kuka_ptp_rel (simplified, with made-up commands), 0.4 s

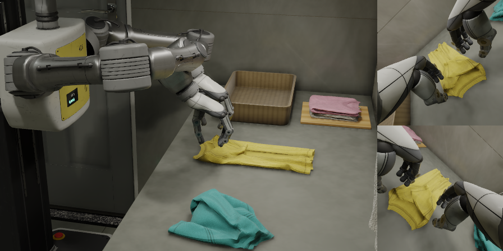R joints 95 53 -85 118 -118 71 -95, 551 -62 79, 0 0 -100, 99 14 0, 37, tips 14 24 134, 25 78 135, 6 77 135, -11 78 131. L joints 67 48 -67 139 43 -97 91, 531 70 75, 1 0 -100, -99 13 -1, 38, tips 14 -24 134, 25 -78 135, 6 -78 135, -11 -78 132. Torso joints 543. Base. Camera 794 -1502 726, -19 90 -38, 98 21 0

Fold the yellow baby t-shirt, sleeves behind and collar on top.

R: PTP_REL {A1 -0.25, A2 -0.29, A3 0.05, A4 3.36, A5 -1.59, A6 1.95, A7 3.94}
R: GRIP(37.6)
L: PTP_REL {A1 -0.40, A2 0.48, A3 0.01, A4 0.17, A5 -0.25, A6 0.68, A7 -0.64}
L: GRIP(38.2)
